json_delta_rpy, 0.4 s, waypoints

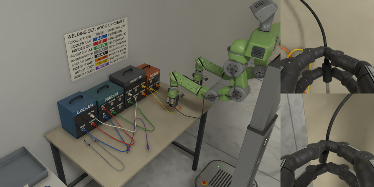R 482 -137 117, 0 -1 -100, 0 100 -1, 0, tips 19 -6 146, 18 4 145, -18 5 141, -18 -5 141. L 479 224 127, 0 0 -100, 0 100 0, 0, tips 18 0 145, 18 -9 148, -18 -12 146, -18 13 146. Base. Camera -387 1566 1227, 56 -63 -53, -74 -67 1

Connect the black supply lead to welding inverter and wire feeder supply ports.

{"right": {"position": {"x": 1.6, "y": 27.5, "z": -60.2}, "rotation": {"roll": 0.5, "pitch": -0.2, "yaw": 0.0}, "thumb": {"thumb_x": -0.4, "thumb_y": 27.8, "thumb_z": -18.1}, "index": {"index_x": 0.0, "index_y": -36.8, "index_z": -26.9}, "middle": {"middle_x": 0.0, "middle_y": -24.9, "middle_z": -15.5}, "ring": {"ring_x": 0.0, "ring_y": 24.1, "ring_z": -15.6}}, "left": {"position": {"x": 0.1, "y": -0.3, "z": 0.8}, "rotation": {"roll": 0.0, "pitch": -0.2, "yaw": 0.0}, "thumb": {"thumb_x": 0.2, "thumb_y": -25.8, "thumb_z": -17.8}, "index": {"index_x": 0.0, "index_y": 41.4, "index_z": -30.8}, "middle": {"middle_x": 0.0, "middle_y": 39.5, "middle_z": -26.4}, "ring": {"ring_x": 0.0, "ring_y": -38.8, "ring_z": -25.5}}, "base": {"forward": -0.1, "left": 0.0, "turn_left": 0.0}}
